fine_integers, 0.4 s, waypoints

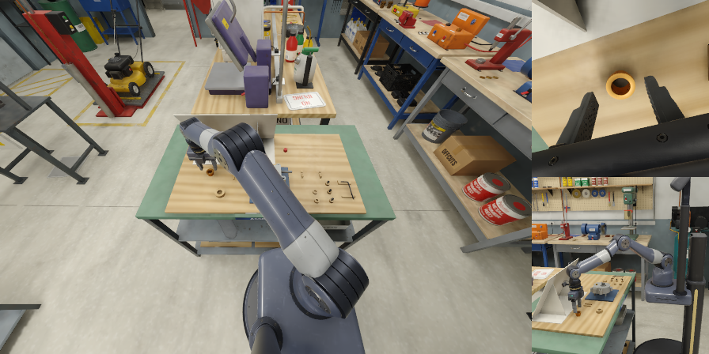R 533 424 66, -1 0 -100, 0 -100 0, 56. Base. Head 0 54. Camera 14 155 714, 58 0 -81, 0 -100 0
53346,42398,6602,31378,-64,-88,5569,0,0,0,16,9478

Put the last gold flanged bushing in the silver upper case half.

53186,42454,4512,31380,-78,-83,5569,2,0,0,8,9477
